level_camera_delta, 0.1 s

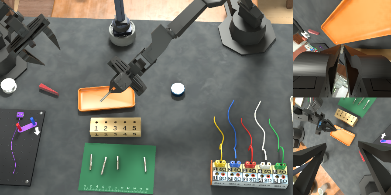R -340 1196 903, 54 83 -15, -73 38 -56, 66. L -166 1393 893, -64 76 -14, 68 47 -56, 5. Camera 1475, -3 85 53, 100 3 0

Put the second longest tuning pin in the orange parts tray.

R500500500 L496517507480520494496
